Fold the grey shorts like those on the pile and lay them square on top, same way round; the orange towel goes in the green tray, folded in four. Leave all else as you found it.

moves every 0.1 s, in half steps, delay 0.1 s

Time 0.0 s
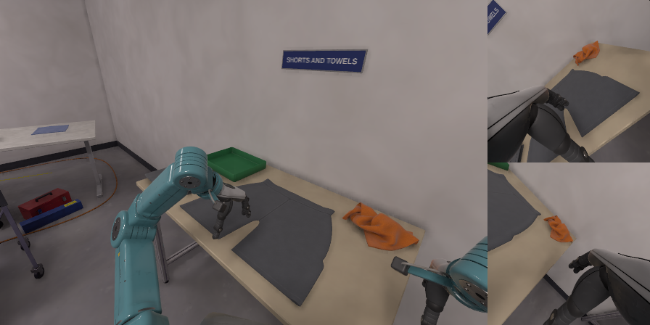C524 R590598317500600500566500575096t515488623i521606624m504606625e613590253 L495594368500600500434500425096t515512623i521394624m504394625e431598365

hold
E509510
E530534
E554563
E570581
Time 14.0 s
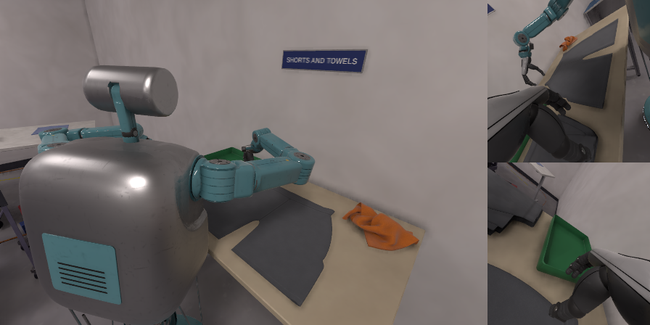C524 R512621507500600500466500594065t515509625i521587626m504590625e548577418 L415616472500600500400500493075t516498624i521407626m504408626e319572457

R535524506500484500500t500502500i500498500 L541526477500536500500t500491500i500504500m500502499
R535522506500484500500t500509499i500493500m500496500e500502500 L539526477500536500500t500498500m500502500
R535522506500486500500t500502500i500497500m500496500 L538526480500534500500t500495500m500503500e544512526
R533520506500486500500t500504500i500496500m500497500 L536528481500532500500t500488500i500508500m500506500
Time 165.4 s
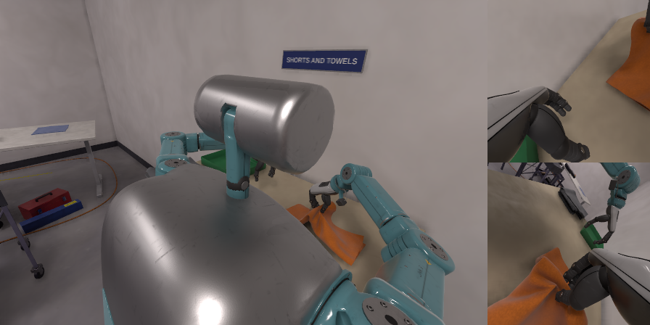C524 R576623426515598514431500572007t517531625i523554625m505552627e591586334 L527619479500600499417499445069t515495624i521411625m504411625e437570448

R500494500
hold
Rt503535486i496481491
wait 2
Ri497480490m504485492
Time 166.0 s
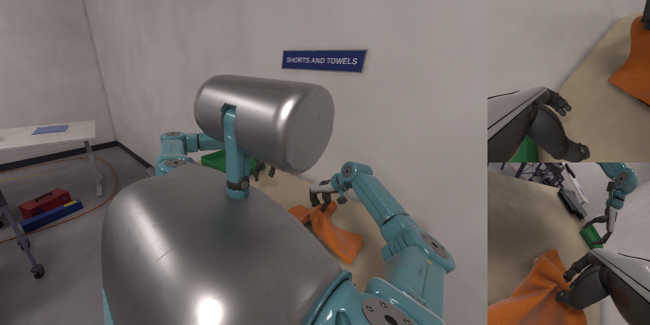C524 R576622426515598514431500572007t516532625i522555625m501552627e591585334 L527619479500600499417499445069t515495624i521411625m504411625e437570448

hold
R500498500t503535485
R500490500i497479491m501484492 L496496499
R500482500 L491494495501500498500
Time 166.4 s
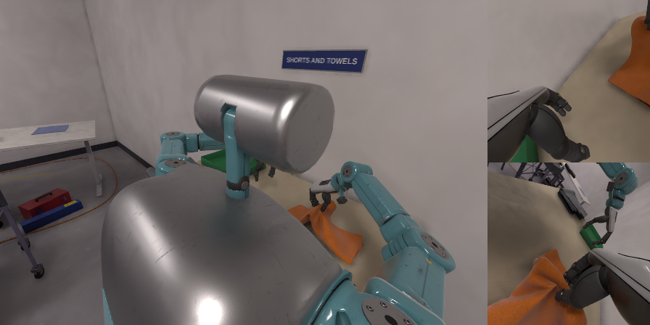C524 R576622426515598514431500572007t517532625i522555625m505552627e591585334 L527619479500600499417499445069t515495624i521411625m504411625e437570448

R500474500 L487490494
R500470500 L485490493501500498500
R500466500500500503500t503536485 L484488491
R500462500e506476500 L481486492501500498500
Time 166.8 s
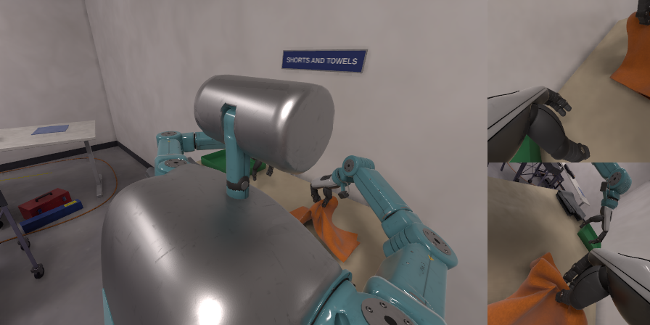C524 R576616426515598514431500572007t516531625i522554626m502551627e591583335 L525617477501600500417501445069t515495624i521411625m504411625e434570447

R500458500i498479490 L479482490
R500454500500502503500 L478482489501500498500
R498452499i498479490 L476482491503500497500
R500450500502500501500 L476482488
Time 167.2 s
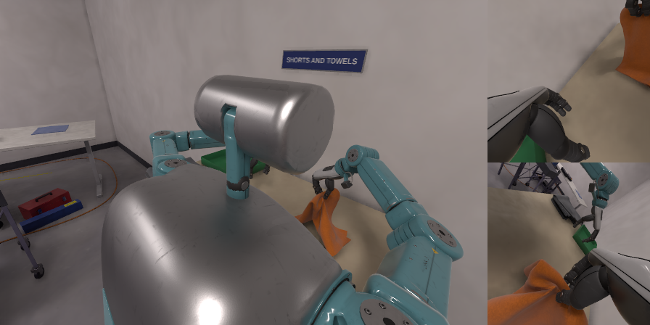C524 R576607426513598515431498572007t515531625i520554626m502551627e592578335 L520613475502600501417502445069t515495624i521411625m504411625e429569445

R500448500502500501500 L476480488501500498500
R500448500500500503500 L475480489501500498500t500499500i500501500m500501500
R498448499500500503500 L475482489503500497500
R497448500 L473482488
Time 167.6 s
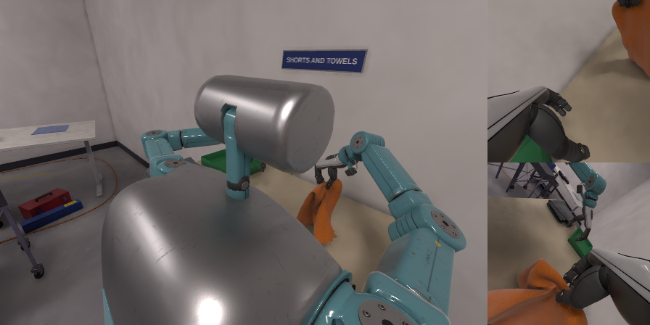C524 R576596426511598515431497572007t515531625i521554626m502552628e592572336 L515609473504600503417505445069t515495624i521411625m504411625e423568442

R500452500502500501500 L475482489501500498500
R500454500 L478484489
R502456501500500503500 L481484489501500498500
R500460500 L481484492
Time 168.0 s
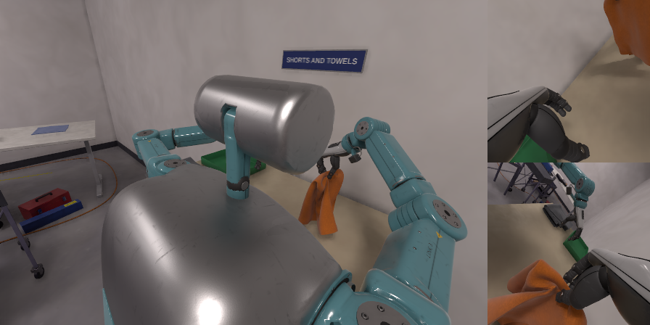C524 R576585426510598516431495572007t515531625i521554626m502552628e591566337 L510605470505600504417507445068t515495624i521412625m504412625e417567438

R500464500 L481486492500500497500
R500468500502500501500 L485488493
R500472500 L487490494501500498500
R500478500 L491492495
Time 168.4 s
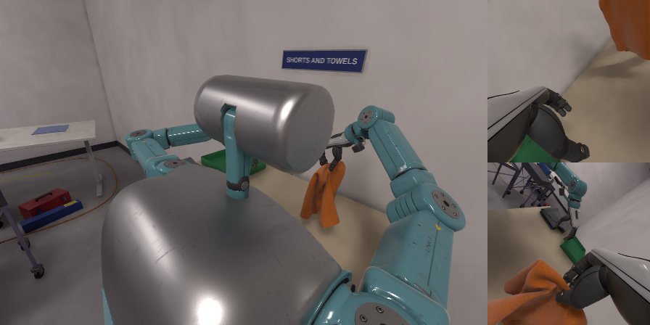C524 R576578426508598517431494572007t515531625i521554626m502552628e589561339 L506603469507600505417508445068t515495624i521412625m504412625e413566435

R500488500 L494496498
hold
hold
hold
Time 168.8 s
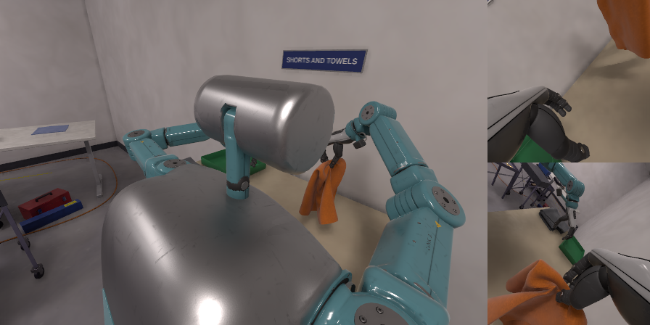C524 R576575426508598517431493572007t515531625i521554626m502552628e588560339 L505602468507600505417509445068t515495624i521412625m504412625e411566434

hold
hold
hold
hold
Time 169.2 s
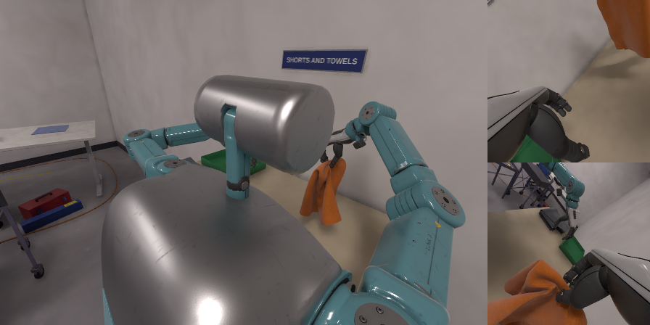C524 R576576426508598517431494572007t515531625i521554626m502552628e588560339 L505602468507600505417509445068t515495624i521412625m504412625e411566434

hold
hold
hold
hold
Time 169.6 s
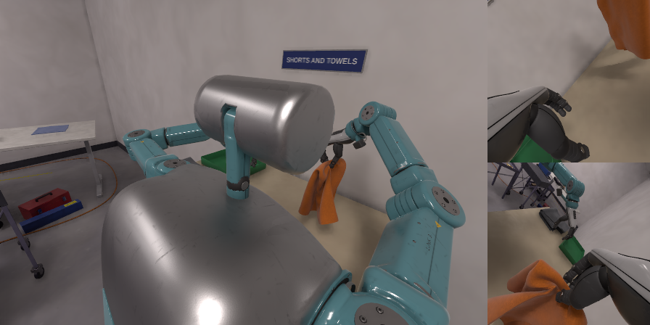C524 R576576426508598517431494572007t515531625i521554626m502552628e588560339 L505602468507600505417509445068t515495624i521412625m504412625e411566434

hold
hold
hold
hold
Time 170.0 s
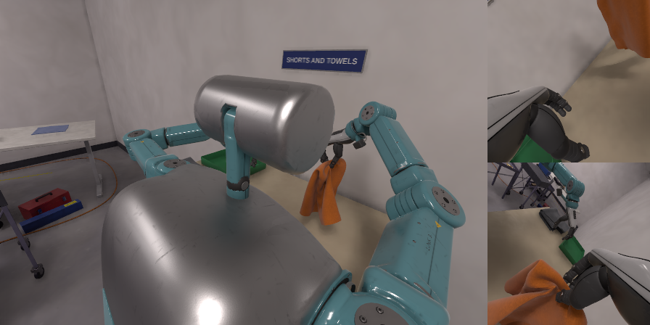C524 R576576426508598517431494572007t515531625i521554626m502552628e588560339 L505602468507600505417509445068t515495624i521412625m504412625e411566434

hold
hold
hold
hold
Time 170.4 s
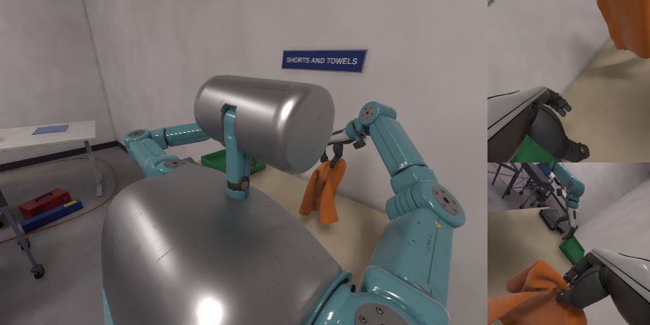C524 R576576426508598517431494572007t515531625i521554626m502552628e588560339 L505602468507600505417509445068t515495624i521412625m504412625e411566434

hold
hold
hold
hold
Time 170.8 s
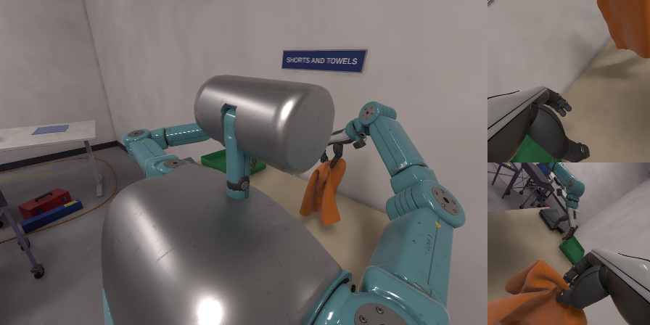C524 R576576426508598517431494572007t515531625i521554626m502552628e588560339 L505602468507600505417509445068t515495624i521412625m504412625e411566434

hold
hold
hold
hold
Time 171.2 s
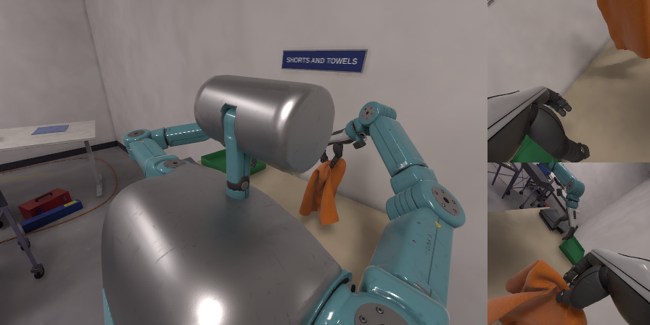C524 R576576426508598517431494572007t515531625i521554626m502552628e588560339 L505602468507600505417509445068t515495624i521412625m504412625e411566434

hold
hold
hold
hold
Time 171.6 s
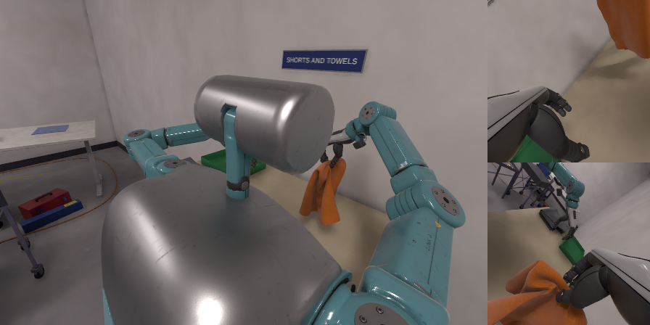C524 R576576426508598517431494572007t515531625i521554626m502552628e588560339 L505602468507600505417509445068t515495624i521412625m504412625e411566434

hold
hold
hold
hold
hold
